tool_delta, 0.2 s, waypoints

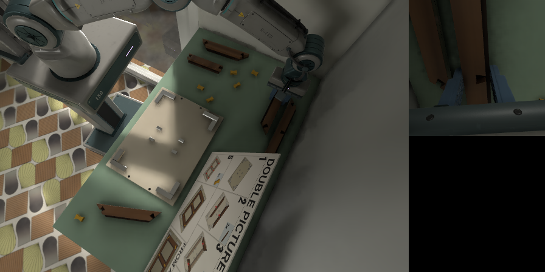R 252 642 363, 0 100 0, -88 0 48, 33. Base. Camera 1522, -1 94 33, 100 1 0

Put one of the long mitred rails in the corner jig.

R519532477500500500467 B500500500
